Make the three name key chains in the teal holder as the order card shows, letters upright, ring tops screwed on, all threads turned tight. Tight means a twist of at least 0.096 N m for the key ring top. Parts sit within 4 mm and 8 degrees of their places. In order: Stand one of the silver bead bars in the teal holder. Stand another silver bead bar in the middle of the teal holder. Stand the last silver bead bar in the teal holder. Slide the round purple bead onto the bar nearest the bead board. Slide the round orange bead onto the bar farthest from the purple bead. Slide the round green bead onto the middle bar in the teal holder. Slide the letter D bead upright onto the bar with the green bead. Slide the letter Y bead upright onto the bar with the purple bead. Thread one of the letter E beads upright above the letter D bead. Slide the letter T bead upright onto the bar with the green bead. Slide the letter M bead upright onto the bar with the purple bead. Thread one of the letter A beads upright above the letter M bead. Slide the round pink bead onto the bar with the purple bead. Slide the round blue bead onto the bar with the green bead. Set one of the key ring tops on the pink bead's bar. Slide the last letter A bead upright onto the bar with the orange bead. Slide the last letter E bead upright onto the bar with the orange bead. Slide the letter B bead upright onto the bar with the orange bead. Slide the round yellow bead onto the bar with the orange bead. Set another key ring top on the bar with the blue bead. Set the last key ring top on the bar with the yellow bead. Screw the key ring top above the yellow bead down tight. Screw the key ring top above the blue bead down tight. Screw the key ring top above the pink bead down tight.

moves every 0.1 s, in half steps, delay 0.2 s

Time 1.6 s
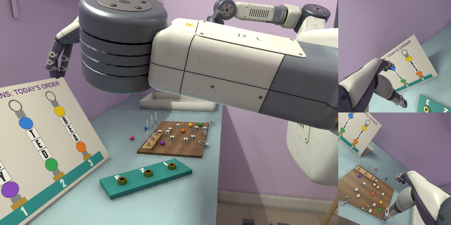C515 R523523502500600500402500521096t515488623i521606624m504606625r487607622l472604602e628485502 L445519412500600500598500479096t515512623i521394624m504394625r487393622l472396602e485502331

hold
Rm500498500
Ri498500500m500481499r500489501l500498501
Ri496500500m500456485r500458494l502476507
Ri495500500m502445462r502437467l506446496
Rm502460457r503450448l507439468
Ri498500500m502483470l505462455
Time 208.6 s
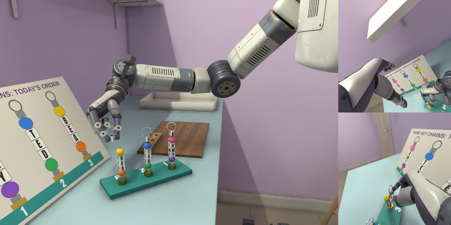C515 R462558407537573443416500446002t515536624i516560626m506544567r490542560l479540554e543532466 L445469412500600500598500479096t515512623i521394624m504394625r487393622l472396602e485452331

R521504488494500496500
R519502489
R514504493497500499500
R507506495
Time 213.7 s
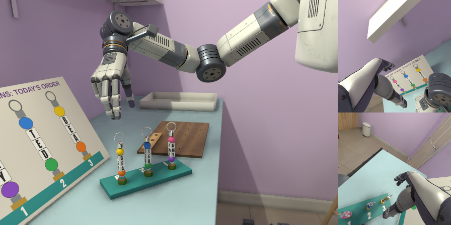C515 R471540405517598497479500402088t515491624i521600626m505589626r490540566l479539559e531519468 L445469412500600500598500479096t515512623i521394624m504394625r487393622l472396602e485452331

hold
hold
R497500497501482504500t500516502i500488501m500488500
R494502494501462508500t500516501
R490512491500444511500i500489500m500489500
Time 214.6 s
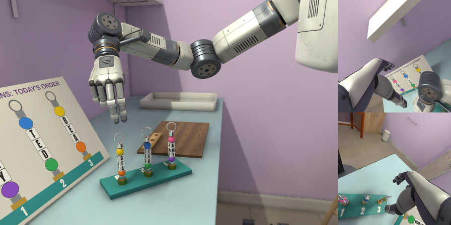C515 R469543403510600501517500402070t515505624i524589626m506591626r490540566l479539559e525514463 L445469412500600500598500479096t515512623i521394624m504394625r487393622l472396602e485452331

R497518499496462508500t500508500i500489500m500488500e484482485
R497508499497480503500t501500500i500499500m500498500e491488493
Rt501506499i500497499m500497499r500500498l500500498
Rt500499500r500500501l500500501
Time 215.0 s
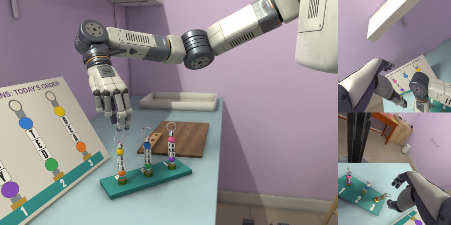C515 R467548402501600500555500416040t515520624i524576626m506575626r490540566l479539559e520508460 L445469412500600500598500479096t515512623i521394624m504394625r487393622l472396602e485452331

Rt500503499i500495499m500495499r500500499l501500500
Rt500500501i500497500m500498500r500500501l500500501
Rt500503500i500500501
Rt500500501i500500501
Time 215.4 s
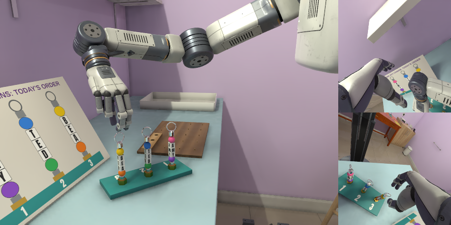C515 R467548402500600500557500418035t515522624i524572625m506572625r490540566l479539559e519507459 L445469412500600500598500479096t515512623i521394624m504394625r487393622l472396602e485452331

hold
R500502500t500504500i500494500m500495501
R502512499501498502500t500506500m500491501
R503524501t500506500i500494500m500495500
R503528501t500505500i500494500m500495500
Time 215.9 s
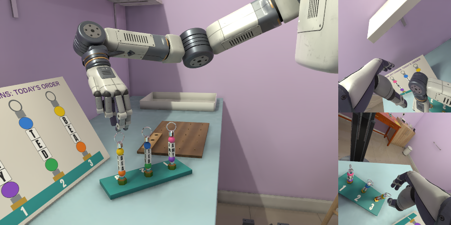C515 R467548402500600500557500418028t515525625i524568626m506568626r490540566l478539559e519507459 L445469412500600500598500479096t515512623i521394624m504394625r487393622l472396602e485452331

R500528500t500502499i500498499m500498499
R500528500t500509497i499495498m500494498r500500499l501500499
R500524500t500503499i500498499m500498499r501500500l501500500
R500514500t500508498i499495499m500497499r500500498l501500499
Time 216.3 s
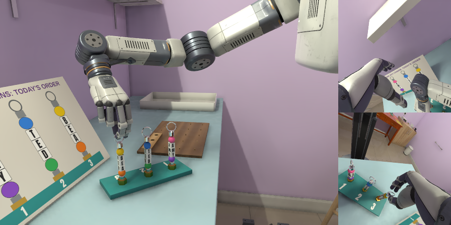C515 R467554402500600500558500418017t515531624i524563625m506562625r490540566l478539559e520509459 L445469412500600500598500479096t515512623i521394624m504394625r487393622l472396602e485452331

Rt500499501i500499501m500497501r500500501l500500501
Rt500500501i500499501
Ri501499501m500497501
Rt500502501i501496500m500496500
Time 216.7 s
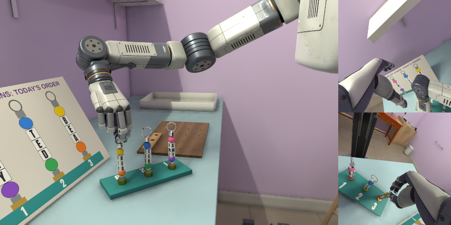C515 R467557402500600500558500418007t515536623i523559625m506557625r490540565l479539559e521510458 L445469412500600500598500479096t515512623i521394624m504394625r487393622l472396602e485452331

R500498500500508500500t500503501i500496500m500495500
R500500500500538500500t500504500i500495500m500495500
R500500500500570500500t500505500i500495500
R501500502500592500500t500505500i500495500
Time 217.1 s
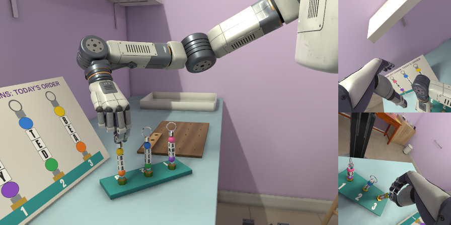C515 R467557402500600500556500417003t515537624i524556625m506553625r490540566l479539560e521511459 L445469412500600500598500479096t515512623i521394624m504394625r487393622l472396602e485452331

R501500502498606501500t500503499i499499500m500498499
R503500501498610501500t501510496i498497498m499493496r500500498l500500498
R502500499499606503500t502517492i498493496m499489494r500500497l501500497
R499500498501606502500t503518492i498492496m499489494r500500497
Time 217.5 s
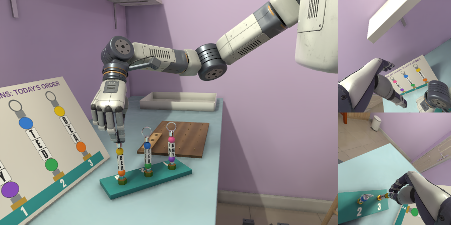C515 R467557402500600501496501400000t515540625i524551626m507552626r490540566l479539560e532518471 L445469412500600500598500479096t515512623i521394624m504394625r487393622l472396602e485452331

R499500498500606500500t502518492r500500497l501501497
R500500500500608500500r500500497
R502500499501610502500r500500497l500500498
R499498498501604502500r500500497l500500498
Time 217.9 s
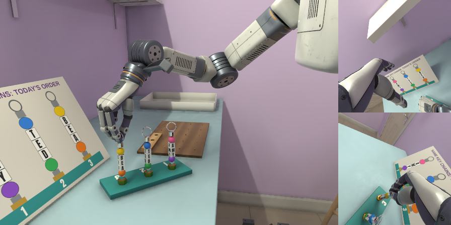C515 R468557402501600500420501440000t515543623i523551624m508550625r490540562l479540556e542526475 L445469412500600500598500479096t515512623i521394624m504394625r487393622l472396602e485452331

R499498498501592502500t502514494i499494498m498494496r500500499
R500498500502558499500t500504499i500499500m499499499r500500502l500500502
R502500499502518499500t500493501i501506501m500506500r500500504l500498503
R500500500502492499500t500481501i502517501m500517501r500500504
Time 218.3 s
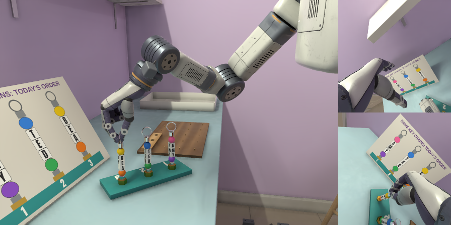C515 R468557402499600499400499506000t515543623i523551625m507550625r490540560l479540554e544535463 L445469412500600500598500479096t515512623i521394624m504394625r487393622l472396602e485452331

R501500502502478499500t500481501i501515501r500501503l500499502
R500500500502458499500i500513500m499514500r500500502
R500500500502434499500r500500502l501500501
R500500500500416500500l501501501
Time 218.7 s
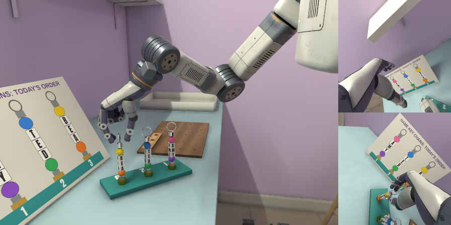C515 R468557402500600500400500498025t515526624i524566626m507566626r491540564l478538557e544535462 L445469412500600500598500479096t515512623i521394624m504394625r487393622l472396602e485452331

R501500502500404500500
R501500502499396498500i500501500l500501501
R498500501497394499500l500500501
R497500499497394499500
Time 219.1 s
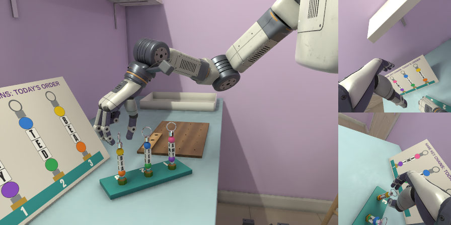C515 R468557402500600501421501438033t515523624i524570625m506571625r491540566l479539559e543528473 L445469412500600500598500479096t515512623i521394624m504394625r487393622l472396602e485452331

R498498501498394501500
R499498498500392500500
R499500498499390498500t500502500i500498500m500499500
R499500498499388498500t500505500i500495500m500490500
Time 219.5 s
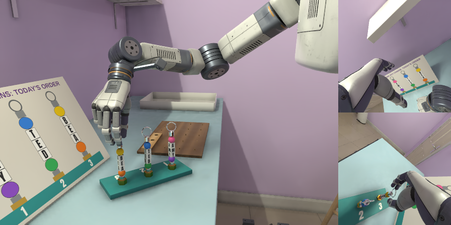C515 R468557403499600501488501401034t515523624i524571625m506571625r491540566l479539559e534518475 L445469412500600500598500479096t515512623i521394624m504394625r487393622l472396602e485452331

R499500498499388498500t500505500i500495500
R501498497501390497500t500505500i500495500m500495500
R502498499502394499500t500504500i500495500m500498500e447438413
R502498499502408499500t500504500i500496500e456436426
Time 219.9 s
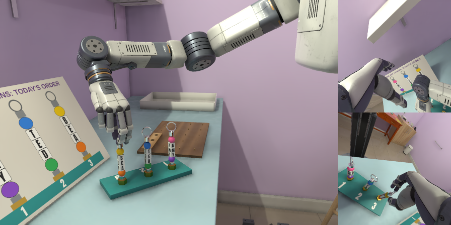C515 R467557402499600500565500424022t515527624i524566625m507562625r491540566l479539559e521509460 L445469412500600500598500479096t515512623i521394624m504394625r487393622l472396602e485452331

R501498502502426499500t500503499i499498499m500498499e468442441
R501500502502448499500t500509497i499496498m500494498r499500498l500501498e478458457
R500500500502466499500t500504500i500495500m500496500r499500500l500500501e487470471
R500500500502482499500t500501501i501498501m500497501l500500501
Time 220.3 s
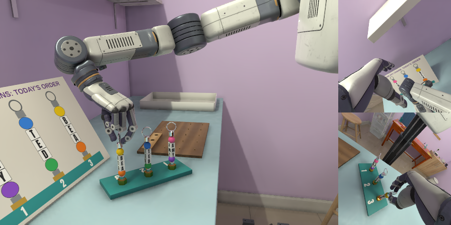C515 R468557402500600499597500476014t515532624i523562625m507561625r491540566l479539559e512497444 L445469412500600500598500479096t515512623i521394624m504394625r487393622l472396602e485452331

Rt500499501i500498501m500497501r500500501
Rt500503500i500496500m500496500
R500500500500502500500t500504500i500495500m500495500
R500500500500524500500i500495500m500495500
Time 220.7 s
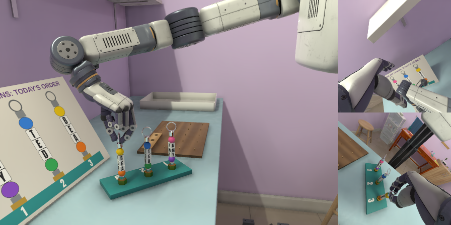C515 R467557402500600500599500488007t515535624i524558625m507556625r490540566l479539560e510493440 L445469412500600500598500479096t515512623i521394624m504394625r487393622l472396602e485452331

R500500500500558500500t500503500i500495500
R501502502500586500500t500504500m500499500e519518582
R501500502498602501500t501506498i499497499m499496498r500500499l500500499
R501500502498610501500t502513495i498495497m499492496r500500497l500500497
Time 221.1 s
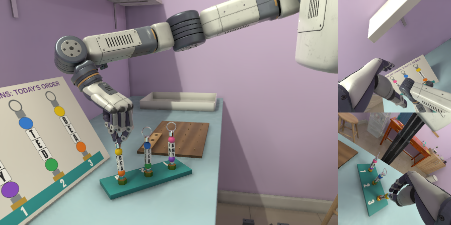C515 R467557402500600501592501460000t515538624i524552626m507552626r490540566l479539560e511495445 L445469412500600500598500479096t515512623i521394624m504394625r487393622l472396602e485452331

R501500502498614501500t502519492i498492496m499489494l501500497
R501500502498610501500r500500497
R501498502498608501500r500500497l501501498
R500498500499604503500t502517493i497492497l501501498
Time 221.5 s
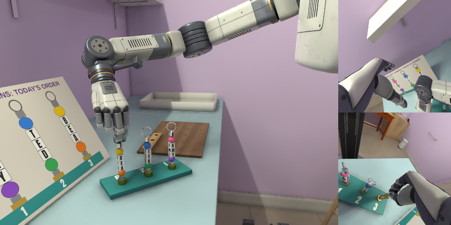C515 R468557402500600501535501406000t515542623i524550625m507550625r490540563l479539557e519500467 L445469412500600500598500479096t515512623i521394624m504394625r487393622l472396602e485452331

R500498500499598503500r500500497l500500498
R502498499498592501500m497491495r500500497l500500498e540516539
R501500497498590501500i498491496l500500498e543554512
R499500498499592503500m498490495r500501497l500501498e547590483
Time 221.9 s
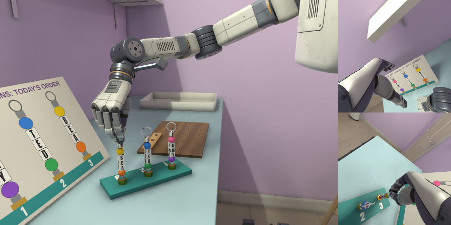C515 R468557403500600501462501407000t515543623i523550625m508550625r490540560l479540554e530503483 L445469412500600500598500479096t515512623i521394624m504394625r487393622l472396602e485452331

R500498500501598502500t503517493l500501498e544602456
R501498502503608501500
R498498501503606501500r500501499l500501499
R498498501501596502500i497490496
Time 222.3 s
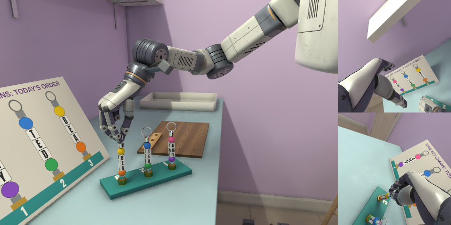C515 R468557402501600500412500453000t515543623i524550625m503549624r490541557l478541552e539519480 L445469412500600500598500479096t515512623i521394624m504394625r487393622l472396602e485452331

R502498499501568502500
R502498499502532499500r499502499
hold
hold
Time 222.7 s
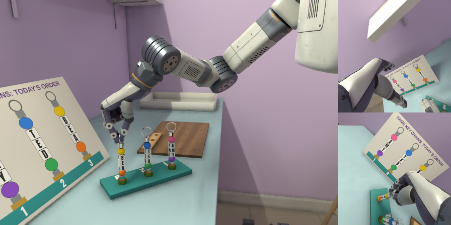C515 R467557402499600499401499511000t515543623i524550625m503549624r490542556l478542551e539528468 L445469412500600500598500479096t515512623i521394624m504394625r487393622l472396602e485452331

Rt501516493m502491495
R502498499502496499500t500508497i498495498m502495497
R502500499502492499500t500499500i500501500m500501500
R502500499500484500500t500498500i500502500m499503500
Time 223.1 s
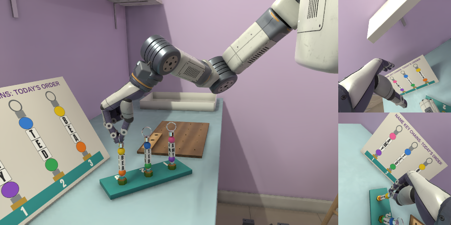C515 R467557402499600500401499511000t515543623i524550625m503549624r489543556l478542551e539529466 L445469412500600500598500479096t515512623i521394624m504394625r487393622l472396602e485452331

R500500500499476498500t500496500i501505500m499504500
R500500500499454498500t500488501i501514500m499514501r500498502l500499502
R498500501500430500500t500481501i501519500m500519501r500499504l501498503
R501500502500414500500t500486501i499515500m501515501r501497504l501498506
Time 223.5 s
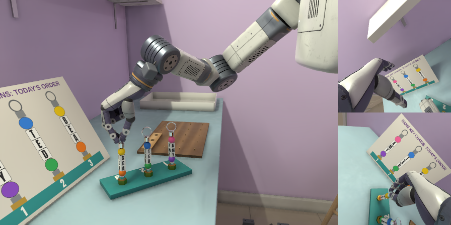C515 R468557402500600500400500496000t515539623i524554625m502552624r490543556l478542551e539528469 L445469412500600500598500479096t515512623i521394624m504394625r487393622l472396602e485452331

R501500502500404500500m502508500r500499505
R498498501497400499500i499502500m503503500r500500504
R498498501497404499500m503501500r500500504l500500502e471444521
R498498501498406501500r500500502l500500502
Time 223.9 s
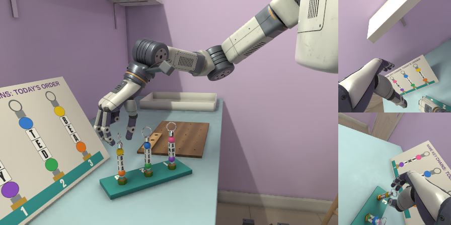C515 R468557402500600501423501436032t515523624i524571625m504570625r490540562l479539557e539520479 L445469412500600500598500479096t515512623i521394624m504394625r487393622l472396602e485452331

R498500501500406500500r500500502
R500500500499400498500r500500502
R500500500499394498500
R499500498500390500500t500506500i500491500m500495500
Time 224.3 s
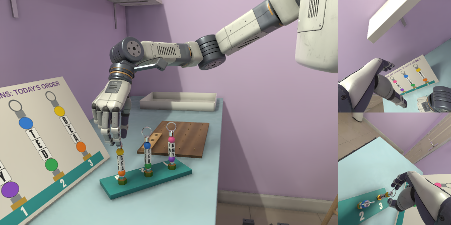C515 R468557403499600501483501401033t515523625i524571625m506571625r490540565l478539559e532511479 L445469412500600500598500479096t515512623i521394624m504394625r487393622l472396602e485452331

R501500497500388500500i500490500
R501498497501388497500t500505500i500495500m500495500
R500498500502392499500t500505500i500497500m500495500
R500500500502402499500t500502499m500499499
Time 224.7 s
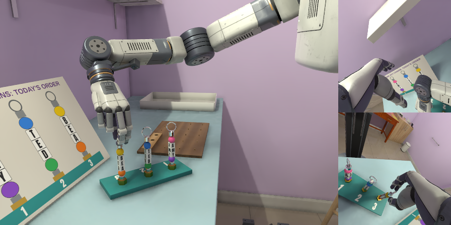C515 R468557402499600499560500420022t515528625i524563625m506566625r490540566l478539559e520506464 L445469412500600500598500479096t515512623i521394624m504394625r487393622l472396602e485452331

R500500500504420499500t501508498i499494499m500496499r500500498l501500499e472462423
R500500500504440499500t500504500i500495500m500495500r500500499l501500500e480460445
R499500503503460501500t500502501i500495500m500496501r500500501e485466471
R501500502503476501500t500501501i500496500m500496500r500500501
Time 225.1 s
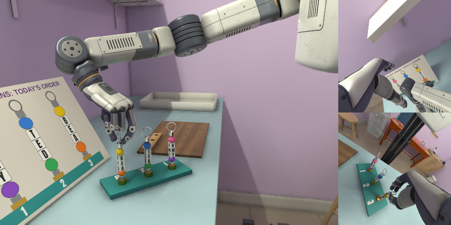C515 R467557402500600499596500474012t515534623i523559625m506562625r490540565l479539559e512498445 L445469412500600500598500479096t515512623i521394624m504394625r487393622l472396602e485452331

Rt500504500i500495500m500495500
R500500500t500505500i500495500m500495500
R500500500500502500500t500505500i500496500m500495500
R500500500500516500500t500504500m500495500
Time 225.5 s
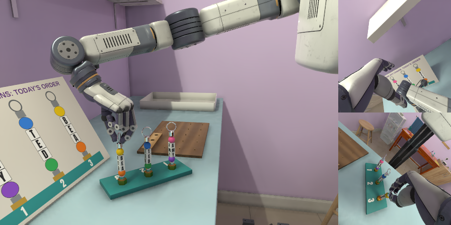C515 R468557402499600500599501488003t515537624i524554626m506556625r490540566l479539559e510494440 L445469412500600500598500479096t515512623i521394624m504394625r487393622l472396602e485452331

R500500500500548500500t500503500i500499500m500499500e508506540
R501502502500578500500t500507498i499496499m500497499r500500499
R499500503498598501500t501515494i498492497m499493496r500500497l500500498
R499500503498608501500t503521491i497489495m499489494
